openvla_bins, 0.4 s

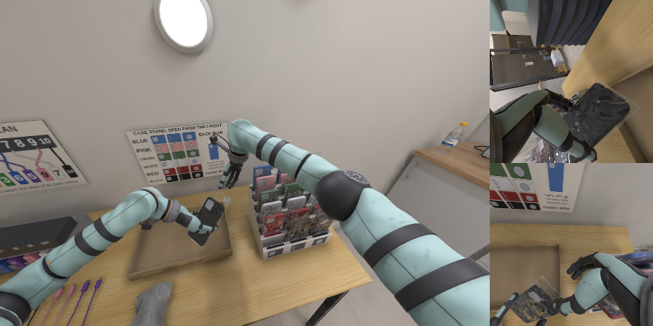R -68 77 570, -47 88 7, 33 10 94, 46, tips 13 10 104, 20 69 105, 6 69 105. L -137 196 555, 32 20 93, -81 -45 38, 76, tips 13 5 104, 18 -83 106, 4 -84 105. Base. Head 6 32. Camera 674, 0 -82 -57

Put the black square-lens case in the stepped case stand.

120 146 127 128 130 129 103 128 133 128 128 121 128 128 121 128 128 128 128 128 128 128 194 128 128 128 128 128 128 128 128 128 128 128 128 128 128
